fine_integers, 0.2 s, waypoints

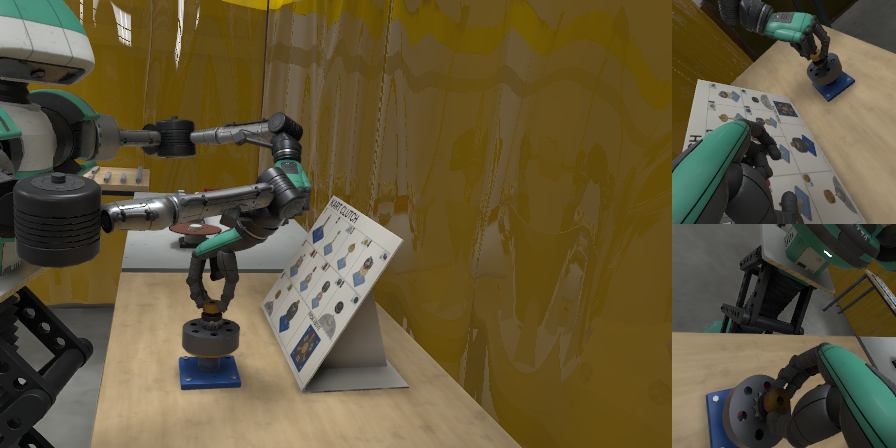R 420 -157 990, 0 0 -100, -87 50 0, 22, tips 15 28 124, 24 65 125, 6 64 126, -10 43 56, -22 42 51. L 518 142 1063, 0 0 -100, -19 98 0, 24, tips 16 -20 107, 16 -74 107, 6 -44 74, -10 -40 66, -21 -39 60. Base. Camera 532 -1151 1337, 8 98 -20, 99 -6 9
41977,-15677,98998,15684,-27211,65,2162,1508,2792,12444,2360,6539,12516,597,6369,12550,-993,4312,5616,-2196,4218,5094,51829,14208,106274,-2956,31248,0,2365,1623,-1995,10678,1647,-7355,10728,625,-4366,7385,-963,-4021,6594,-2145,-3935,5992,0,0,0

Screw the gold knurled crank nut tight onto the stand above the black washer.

41858,-15724,98961,14420,-27897,62,675,1600,4151,12105,2279,5873,12349,585,5744,12329,-1004,4336,5612,-2161,4219,5083,51841,14214,106270,-2957,31248,-2,2312,1618,-1996,10677,1633,-7359,10721,627,-4367,7396,-966,-4028,6529,-2125,-3935,5997,-1,2,-1
